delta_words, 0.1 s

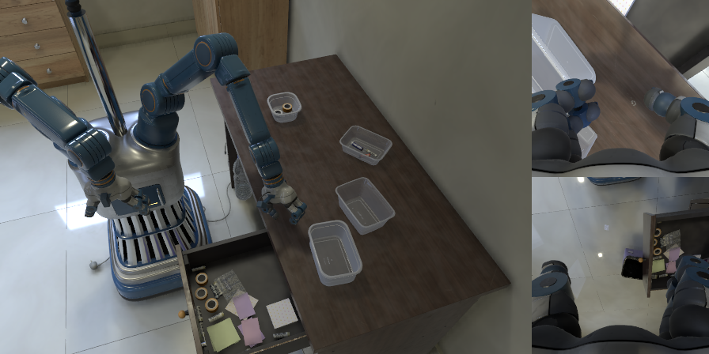R -387 852 622, 0 100 0, 99 0 14, 115, tips 0 -72 116, 15 70 117, -15 70 117. L 53 1018 711, 28 88 -38, -80 43 42, 49, tips 0 37 108, 15 -35 109, -15 -35 110. Camera 1825, 0 76 65, 100 1 0

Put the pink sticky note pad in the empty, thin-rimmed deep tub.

R right 0 L left 29 down 13 near 42 tipnear 1 ccw 3 tipleft 4 open 1t500500500i500500500m500500500
